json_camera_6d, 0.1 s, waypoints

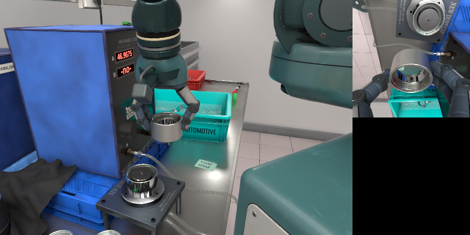R -17 8 409, 5 81 59, -98 -9 19, 46, tips 0 -32 122, 10 29 123, -10 29 123. Camera 1187, 0 -92 -39
{"arm": {"position": [-0.017, 0.008, 0.409], "rotation": [-0.206, 0.587, -0.783, -0.977, -0.086, 0.193], "gripper": 0.046, "thumb": [0.000, -0.032, 0.122], "index": [0.010, 0.029, 0.123], "middle": [-0.010, 0.029, 0.123]}}

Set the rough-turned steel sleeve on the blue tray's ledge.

{"arm": {"position": [-0.059, 0.029, 0.381], "rotation": [-0.188, 0.583, -0.791, -0.981, -0.077, 0.176], "gripper": 0.032, "thumb": [0.000, -0.002, 0.112], "index": [0.010, 0.005, 0.116], "middle": [-0.010, 0.005, 0.116]}}
